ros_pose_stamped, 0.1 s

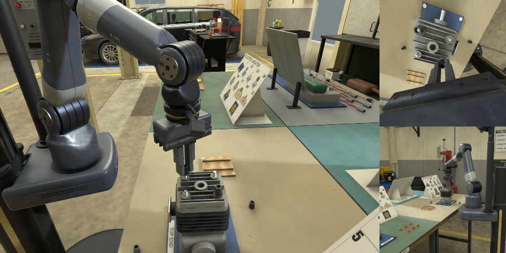R 342 -320 198, 0 0 -100, -95 -31 0, 12. Base. Camera 243 -713 505, 25 86 -46, 96 -29 -3
pose: {position: {x: 0.3415, y: -0.3203, z: 0.1985}, orientation: {x: 0.810, y: -0.586, z: -0.002, w: 0.000}}
gripper: {position: 0.0124}
base: {forward: 0.0000, left: 0.0000, turn_left: 0.000}

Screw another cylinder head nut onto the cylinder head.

pose: {position: {x: 0.3419, y: -0.3204, z: 0.1926}, orientation: {x: 0.810, y: -0.586, z: -0.002, w: 0.000}}
gripper: {position: 0.0074}
